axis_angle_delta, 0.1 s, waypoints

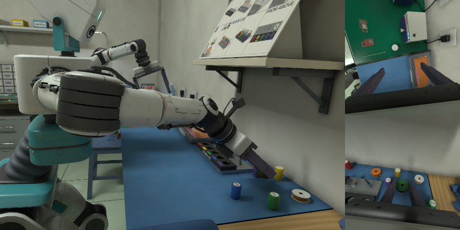R 580 -431 51, 76 -11 -64, -15 -99 0, 41. L 465 222 169, 37 -5 -93, 92 -13 37, 128. Base. Camera 111 -880 326, 37 91 -21, 93 -37 4

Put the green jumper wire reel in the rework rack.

right position: -1.0 1.6 2.5; rotation: -0.46 0.46 0.76 0.6; gripper: 3.5
left position: 0.1 0.0 0.0; rotation: 0.15 -0.99 -0.01 0.3
base: 0.0 0.0 0.0
